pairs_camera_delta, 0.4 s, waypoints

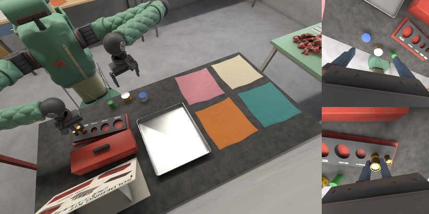R -439 115 815, 7 53 84, -82 51 -25, 25. L -173 -146 792, 7 53 84, -82 51 -25, 110. Base. Camera 805, -8 -53 -84

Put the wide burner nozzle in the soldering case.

R: position x=+1 y=+8 z=+13 grip=-4 | L: position x=+0 y=+0 z=+0 rotation rx=+0.0 ry=+0.1 rz=+0.0
